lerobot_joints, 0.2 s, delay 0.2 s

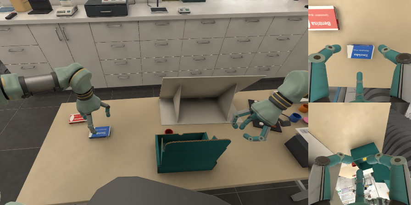R joints 96 47 -112 85 -76 82 32, 494 -221 139, -22 45 -86, -82 39 42, 36, tips 0 -26 133, 23 13 132, -22 13 132. L joints 80 63 -94 103 -124 95 -27, 450 373 77, -4 -2 -100, 79 -62 -2, 101, tips 0 58 146, 51 -30 147, -51 -29 147. Torso joints 436. Base. Camera 105 19 623, 68 16 -72, 23 -97 0
{"right_j1.pos": 95.8, "right_j2.pos": 46.7, "right_j3.pos": -112.3, "right_j4.pos": 85.1, "right_j5.pos": -76.1, "right_j6.pos": 82.3, "right_j7.pos": 32.1, "right_grip.pos": 25, "right_thumb_x.pos": 0.0, "right_thumb_y.pos": -25.7, "right_thumb_z.pos": 132.7, "right_index_x.pos": 22.5, "right_index_y.pos": 13.3, "right_index_z.pos": 132.4, "right_middle_x.pos": -22.1, "right_middle_y.pos": 13.1, "right_middle_z.pos": 132.4, "left_j1.pos": 80.2, "left_j2.pos": 63.2, "left_j3.pos": -94.4, "left_j4.pos": 102.6, "left_j5.pos": -123.8, "left_j6.pos": 94.8, "left_j7.pos": -26.6, "left_grip.pos": 71, "left_thumb_x.pos": 0.0, "left_thumb_y.pos": 58.3, "left_thumb_z.pos": 146.5, "left_index_x.pos": 50.6, "left_index_y.pos": -29.5, "left_index_z.pos": 146.8, "left_middle_x.pos": -50.6, "left_middle_y.pos": -29.3, "left_middle_z.pos": 146.6, "t1.pos": 436.3, "forward.pos": 0.0, "left.pos": 0.0, "turn_left.pos": 0.0}

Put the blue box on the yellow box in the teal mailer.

{"right_j1.pos": 95.7, "right_j2.pos": 46.6, "right_j3.pos": -112.3, "right_j4.pos": 85.0, "right_j5.pos": -76.1, "right_j6.pos": 82.3, "right_j7.pos": 32.1, "right_grip.pos": 25, "right_thumb_x.pos": 0.0, "right_thumb_y.pos": -26.2, "right_thumb_z.pos": 132.7, "right_index_x.pos": 22.4, "right_index_y.pos": 13.2, "right_index_z.pos": 132.3, "right_middle_x.pos": -22.3, "right_middle_y.pos": 13.3, "right_middle_z.pos": 132.5, "left_j1.pos": 76.0, "left_j2.pos": 61.9, "left_j3.pos": -94.9, "left_j4.pos": 101.4, "left_j5.pos": -124.9, "left_j6.pos": 90.0, "left_j7.pos": -26.8, "left_grip.pos": 71, "left_thumb_x.pos": 0.0, "left_thumb_y.pos": 58.5, "left_thumb_z.pos": 146.5, "left_index_x.pos": 50.3, "left_index_y.pos": -29.5, "left_index_z.pos": 146.0, "left_middle_x.pos": -50.9, "left_middle_y.pos": -29.6, "left_middle_z.pos": 146.6, "t1.pos": 436.2, "forward.pos": 0.0, "left.pos": 0.1, "turn_left.pos": 0.0}
